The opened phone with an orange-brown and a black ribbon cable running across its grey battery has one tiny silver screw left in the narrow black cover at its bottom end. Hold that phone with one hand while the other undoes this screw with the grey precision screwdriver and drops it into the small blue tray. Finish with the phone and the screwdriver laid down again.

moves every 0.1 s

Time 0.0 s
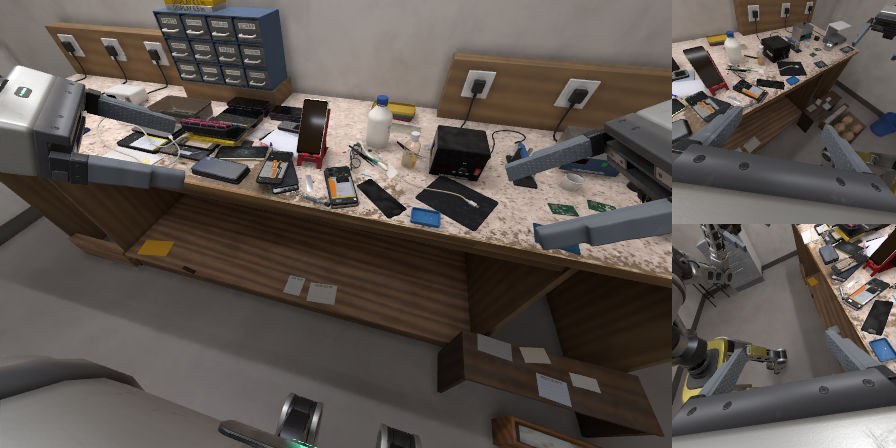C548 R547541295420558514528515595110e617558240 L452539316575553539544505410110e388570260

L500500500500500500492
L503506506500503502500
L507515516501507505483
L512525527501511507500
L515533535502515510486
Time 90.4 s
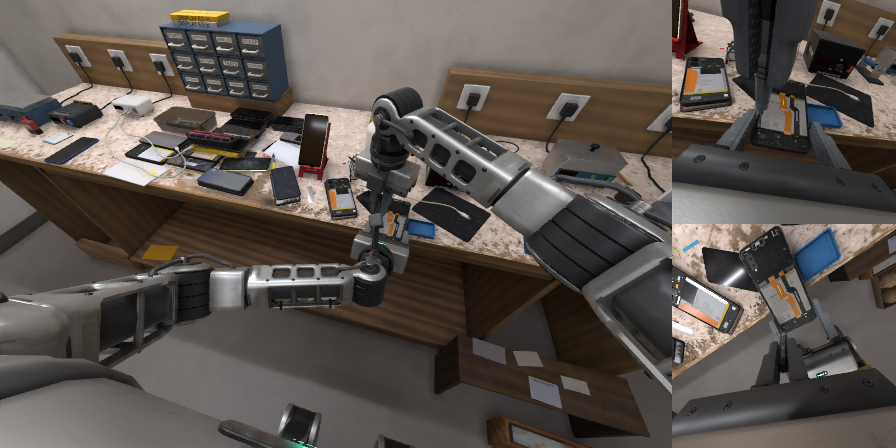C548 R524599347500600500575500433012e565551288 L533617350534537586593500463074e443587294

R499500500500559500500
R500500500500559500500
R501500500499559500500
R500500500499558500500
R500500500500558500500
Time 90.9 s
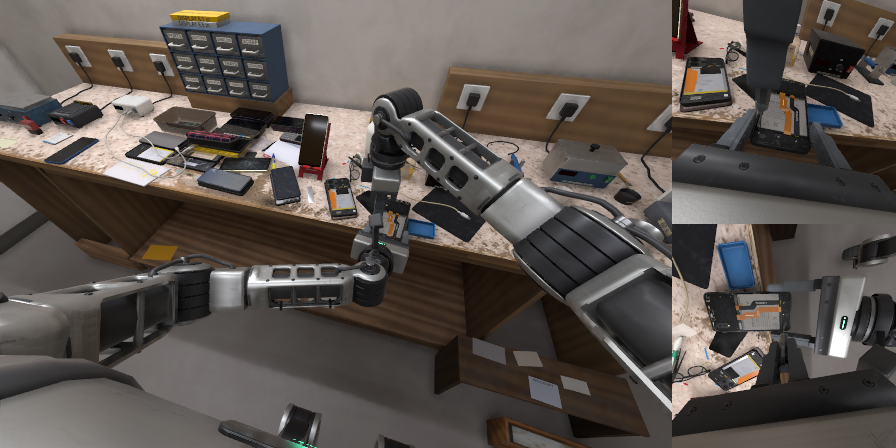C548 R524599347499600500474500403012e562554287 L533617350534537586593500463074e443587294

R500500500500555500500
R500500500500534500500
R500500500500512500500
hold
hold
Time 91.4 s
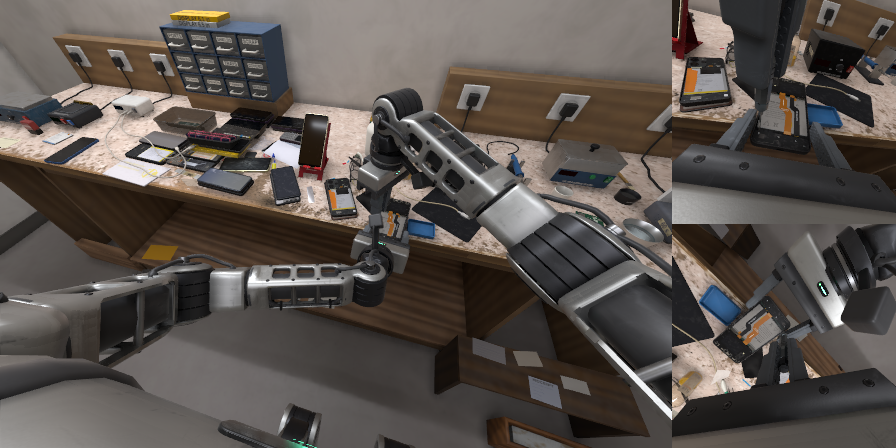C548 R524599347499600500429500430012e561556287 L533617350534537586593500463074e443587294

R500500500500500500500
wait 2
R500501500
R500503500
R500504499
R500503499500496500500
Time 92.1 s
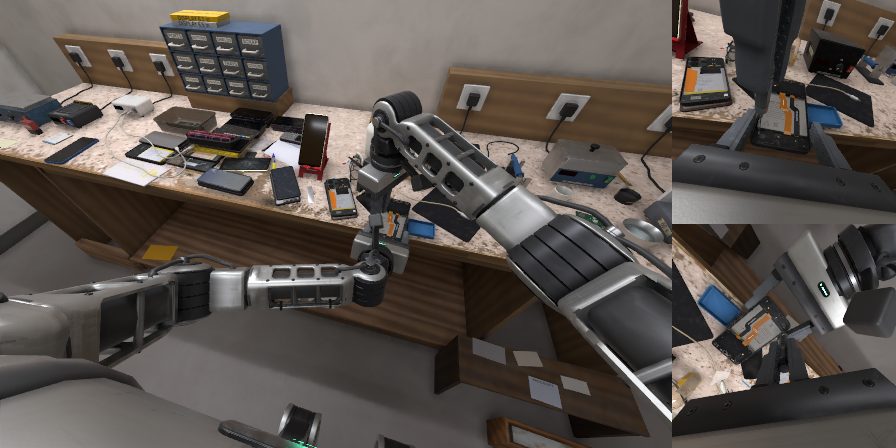C548 R524600347499600500429500429012e561556286 L533618350534537586593500463074e443587294

R500502500500476500500e499501500
R500501500500454500500
R499501499500443500500
R500501499500442500500
R500501499500442500500
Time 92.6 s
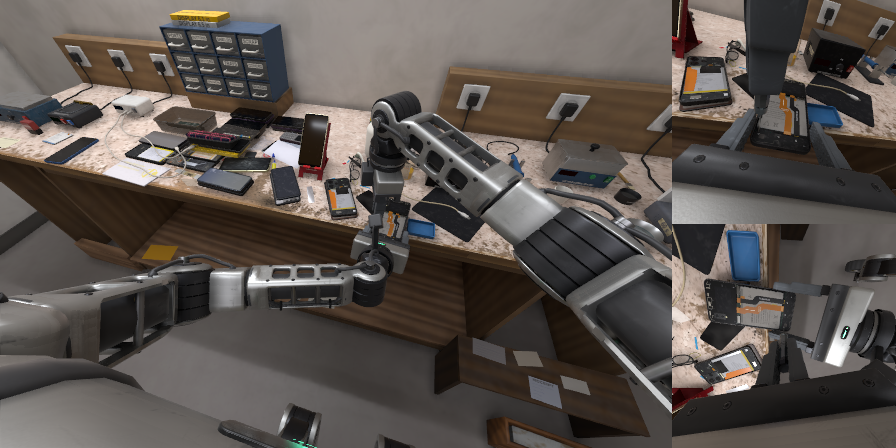C548 R524600347499600500511500401012e563554287 L533618350534537586593500463074e443587294

R501501500501441500500
R501501500501441500500
R501501500500441500500
R500501500500441500500
R500501500500442500500
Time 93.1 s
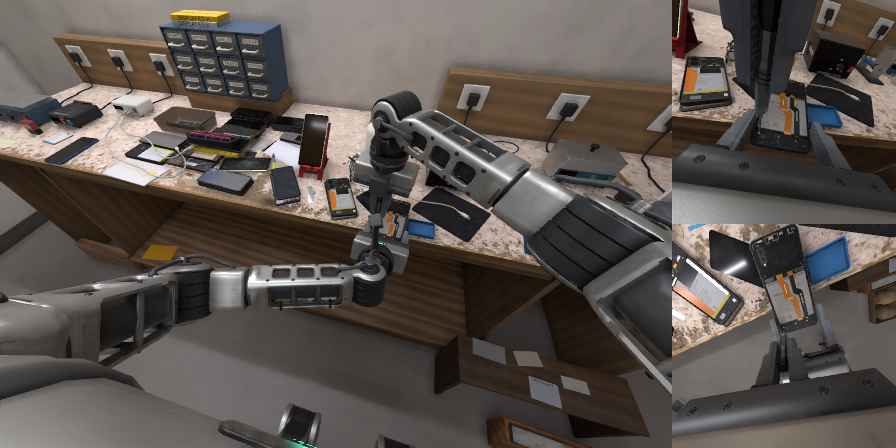C548 R524600347500600500594500466012e565550288 L533617350534537586593500464074e443587294

R500501500500442500500
R500502499500441500500e501499500
R500502499500441500500
R500501500500441501500
R501501500500441501500
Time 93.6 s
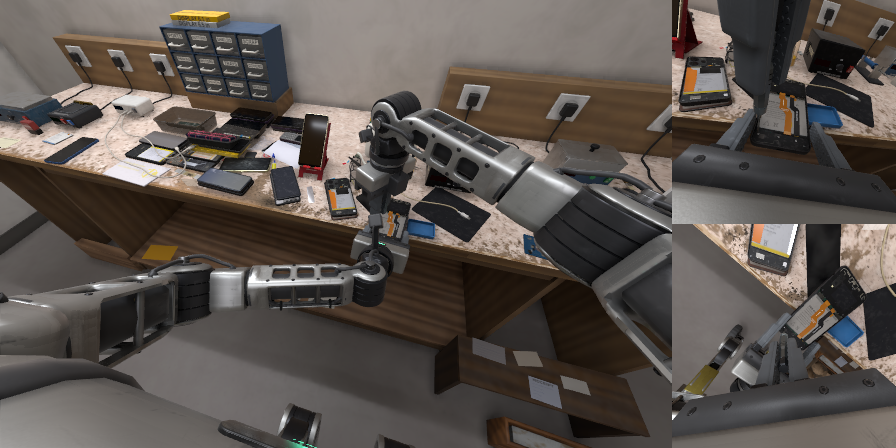C548 R524600347499600499573501568012e566548289 L533617350534537586593500463074e443587294

R501501500501442500500
R500501500501442500500
R500501501500441500500
R500501501500441500500
R500501500501441500500
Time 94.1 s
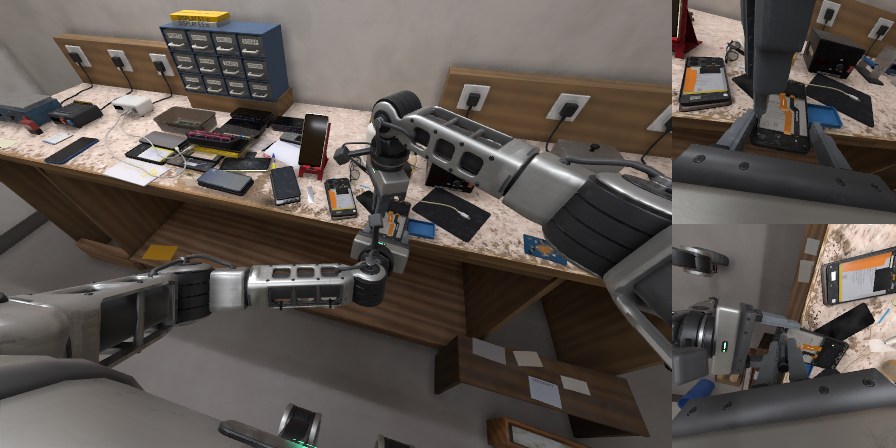C548 R524600347499600499472500596012e567545289 L533618350534537586593500463074e443587294

R500501500501441500500
R500501500500441500500
R500502500500441500500
R500501500501441500500e500502500
R500501500501441500500
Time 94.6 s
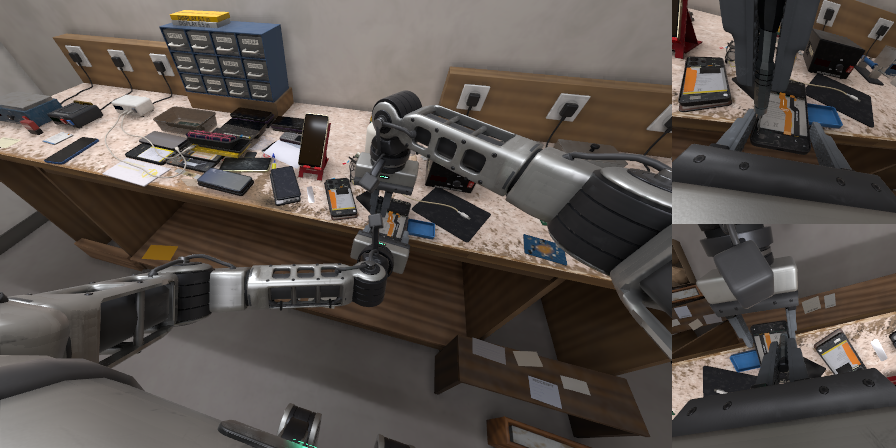C548 R524600347499600500402499518012e568543290 L533618350534537586593500463074e443587294

R500501500500446500500
R500499500500466499500
R500496501501491499500
R499496500500522500500
R500497500500547500500
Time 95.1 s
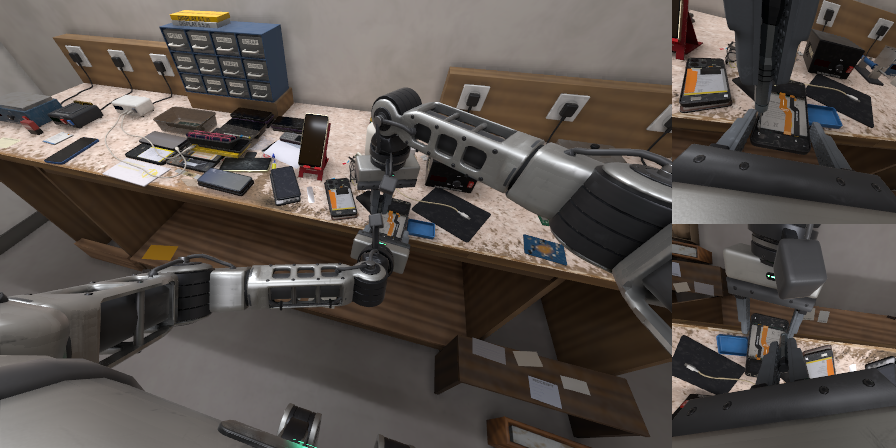C548 R524599347500600500400500502012e567542290 L533617350534537587593500463074e443587294

R500499500500557500500
R500500500500558500500
R500500500500559500500
R500500500500559500500
R500500499500558500500
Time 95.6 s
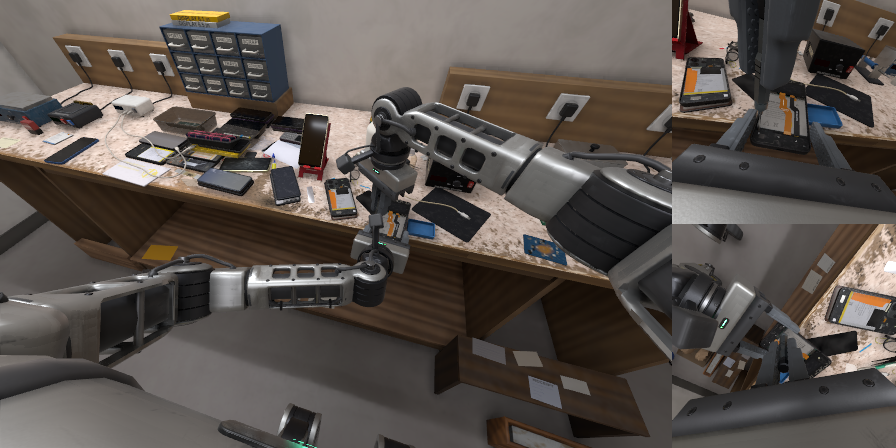C548 R524599347500600500456500590012e567543290 L533617350534537586593500463074e443587294

R500500499500558500500
R500500500500559500500e499508498
R500500500500559500500
R500500500500559500500
R499499500500559500500
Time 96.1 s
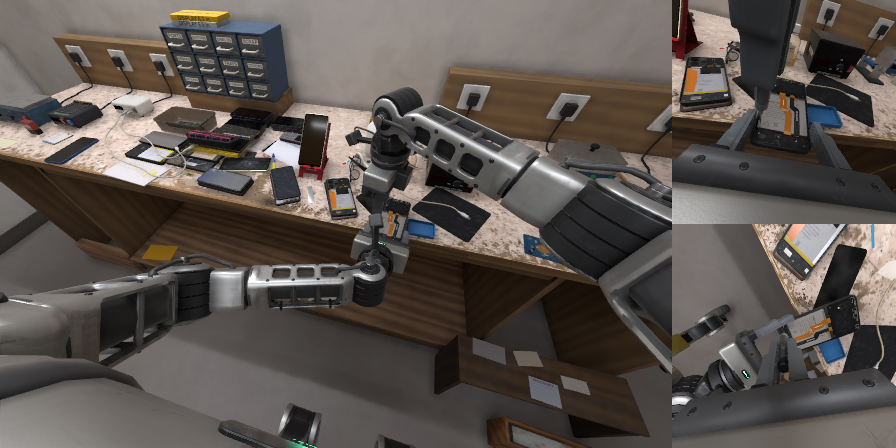C548 R524599347499600500560500580012e567546289 L533617350534537586593500463074e443587294

R499500499500558500500
R500500500500558500500
R500500500500559500500
R500500500499559500500
R500500500499559500500
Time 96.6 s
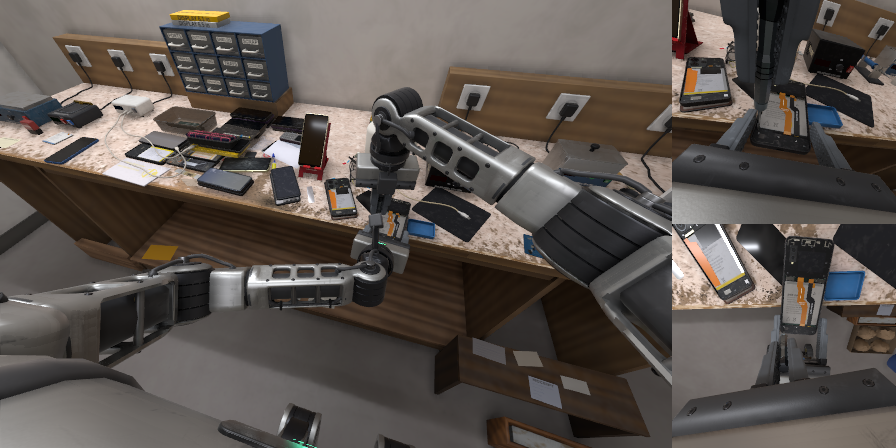C548 R524599347499600500598501482012e566548289 L533617350534537586593500463074e443587294

R500500500500559499500e496508498
R500500500500559499500
R499500500500558500500
R500499500500558500500
R500500500500559500500
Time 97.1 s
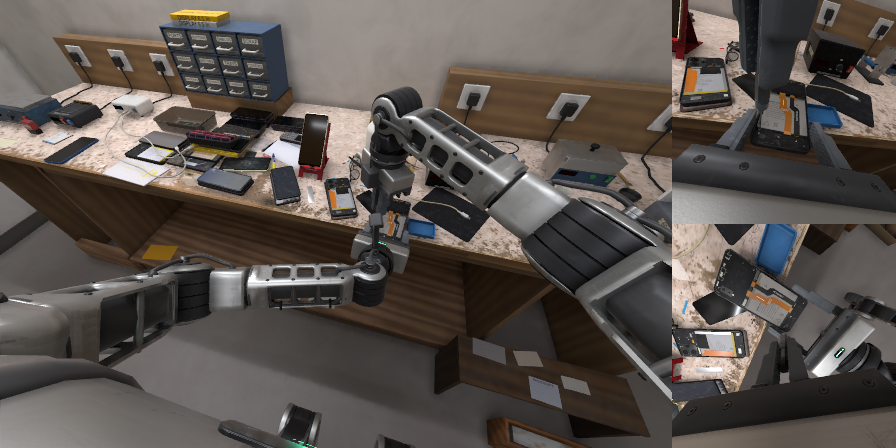C548 R524599347500600500529500404012e564552288 L533617350534537586593500463074e443587294

R500500500500559500500
R500500500500559500500
R500500500500559500500e493508498
R500500500499554500500
R500500500499534500500
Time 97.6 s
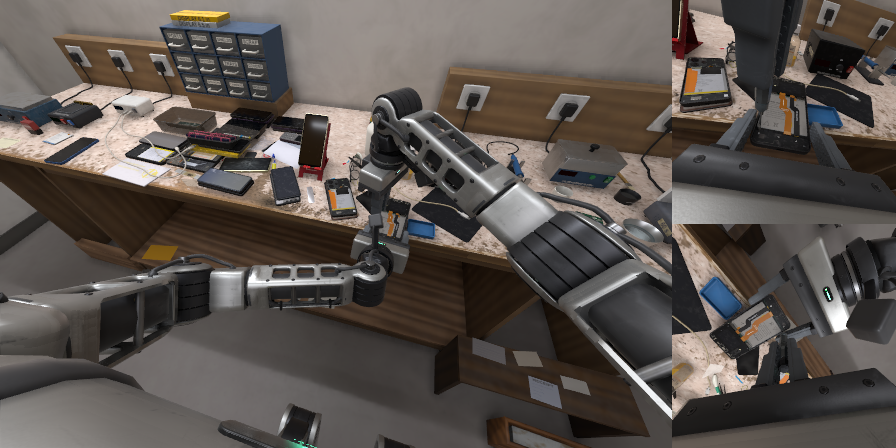C548 R524599347500600499432499426012e561556287 L533617350534537586593500464074e443587294

R500500500500513500500
hold
hold
hold
R500502500
R500503500
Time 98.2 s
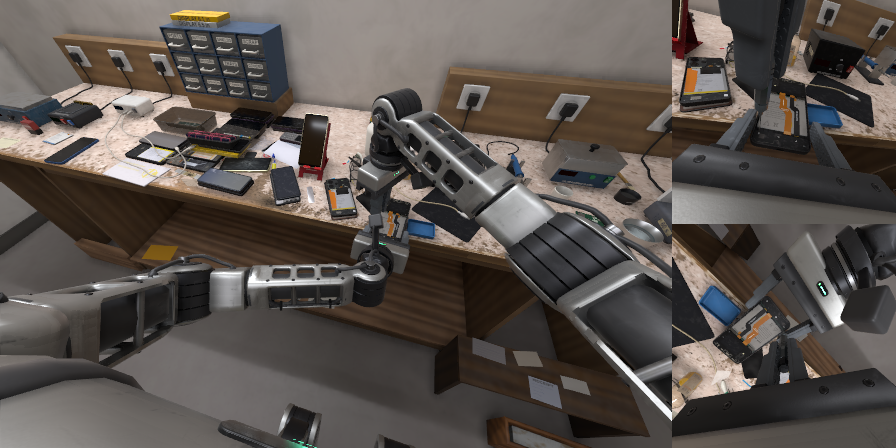C548 R524600347500600500429499430012e561556287 L533617350534537586593500463074e443587294

R500504500
R500503500500496500500
R500502499500475500500
R500501499500453500500
R500501500500444500500
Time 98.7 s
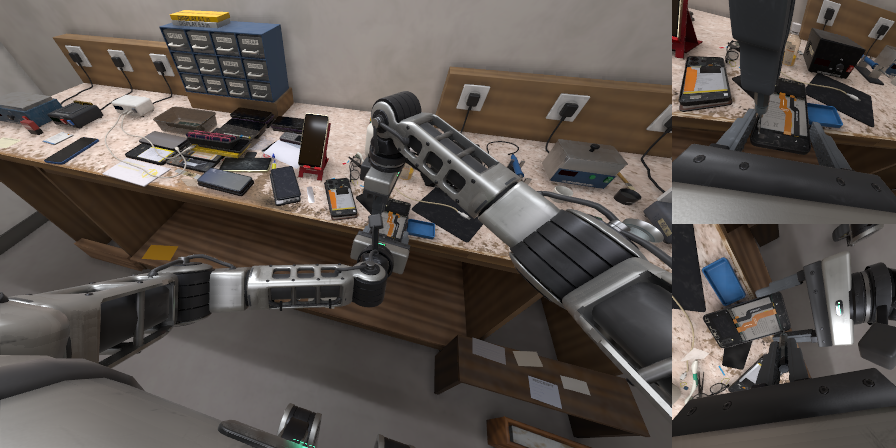C548 R524600347500600500468500405012e562555287 L533618350534537586593500463074e443587293

R500501500500442500500
R500501499501441500500
R500501499501441500500
R500501500500442500500
R500501500500442500500e501498501
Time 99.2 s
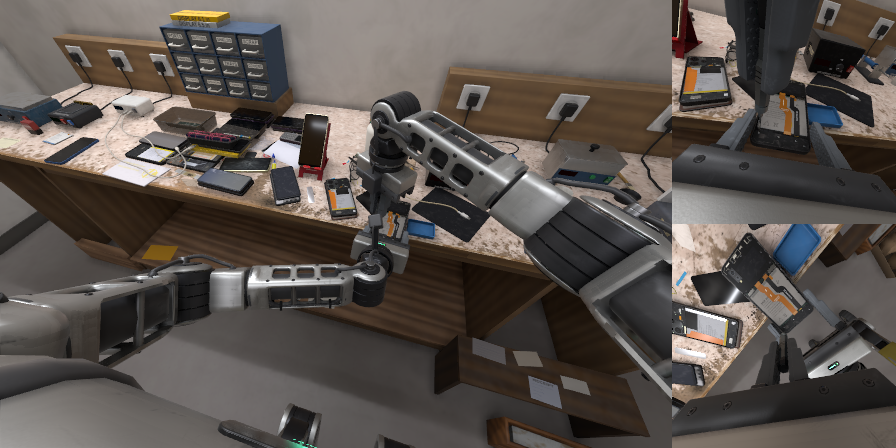C548 R524600347500600500570500428012e565551288 L533618350534537586593500464074e443587293

R500501499500441500500
R500501499500441500500
R500501500500441500500
R500502500499441500500
R501502499499441500500
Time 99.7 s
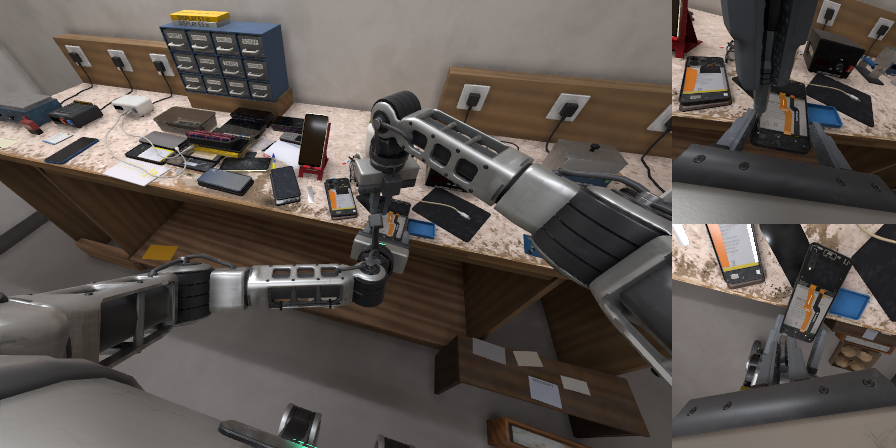C548 R524600347500600500595500531012e566548289 L533618350534537586593500463074e443587294

R500501499500441500500
R500501499500441500500
R500501499500442500500
R500501500500442500500
R500501500499441500500
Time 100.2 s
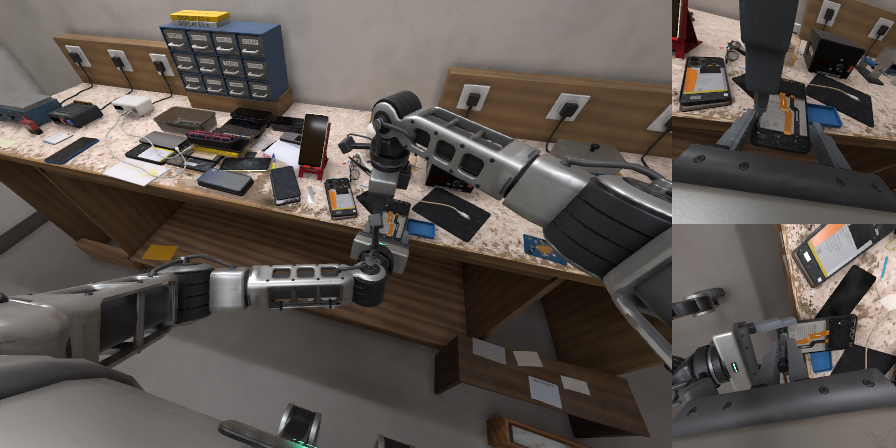C548 R524600347500600500516500599012e567545289 L533617350534537586593500464074e443587294

R500502499499441500500
R500502499500441500500e500500500
R500501499500441500500
R500502499500441500500
R499502500500441500500
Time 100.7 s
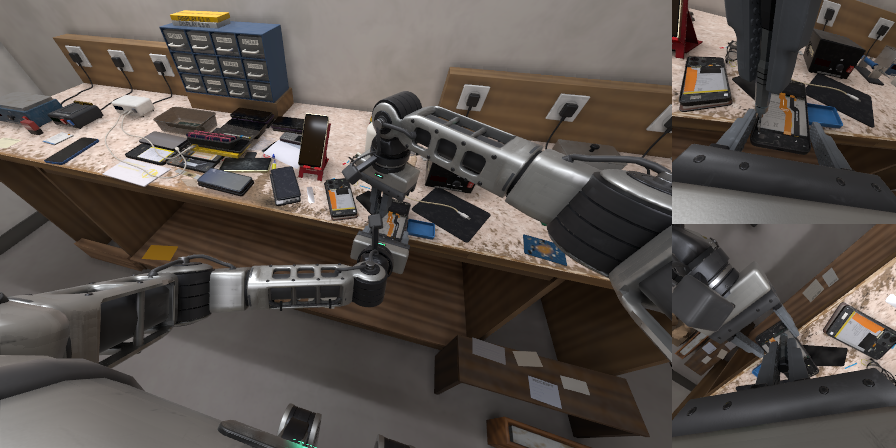C548 R524600347499600500419499558012e568544289 L533618350534537586593500464074e443587293

R499501500500441500500
R499501500500441500500
R500501500500445500500
R500499500500466500500
R500496500500492499500
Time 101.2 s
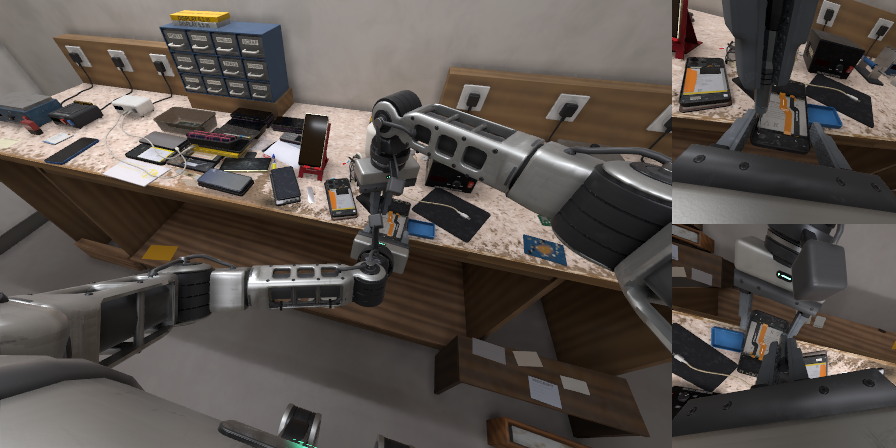C548 R524600348499600500402499478012e567542290 L533617350534537587593500463074e443587293

R500496500500523499500
R499498500500546500500
R499499500500556500500e499506499
R500500500500558500500
R500500499500559500500
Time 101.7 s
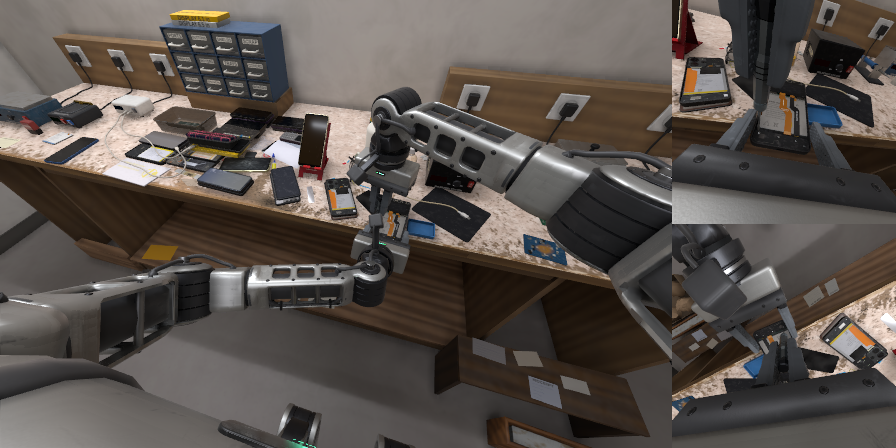C548 R524599347500600500422500562012e567543290 L533617350534537586593500463074e443587294

R501499500500559500500
R500500500500559500500
R500500500500559500500
R500500500500558500500
R500500499500558500500
